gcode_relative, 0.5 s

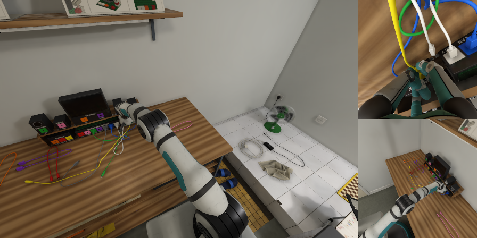R 859 198 41, 45 1 -89, 89 2 45, 22, tips 0 28 98, 7 -3 146, 9 10 147, -13 10 148, -11 -3 148. Base. Camera 18 154 783, 67 -30 -68, -41 -91 0

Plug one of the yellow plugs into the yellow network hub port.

G91 G1 X2.1 Y-0.5 Z-1.0 A0.0 B0.0 C0.0 S7.4
M100 (thumb) 0.0 0.1 1.3
